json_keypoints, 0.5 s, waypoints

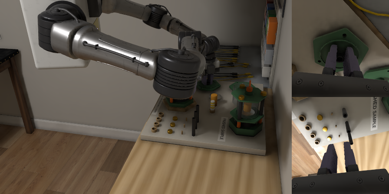R 423 -92 189, 0 0 -100, 94 -33 0, 18. L 530 241 52, 0 0 -100, 96 27 0, 17. Base. Camera 339 -1117 728, -6 87 -48, 100 4 -6
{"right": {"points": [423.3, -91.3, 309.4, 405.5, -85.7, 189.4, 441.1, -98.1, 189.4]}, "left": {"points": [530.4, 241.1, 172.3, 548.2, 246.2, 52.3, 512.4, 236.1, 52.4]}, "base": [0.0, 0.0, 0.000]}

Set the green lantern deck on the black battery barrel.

{"right": {"points": [423.4, -91.1, 309.5, 405.6, -85.5, 189.5, 441.1, -97.9, 189.5]}, "left": {"points": [512.9, 222.2, 268.1, 522.5, 225.0, 148.1, 502.9, 219.5, 148.1]}, "base": [0.0, -0.1, 0.000]}
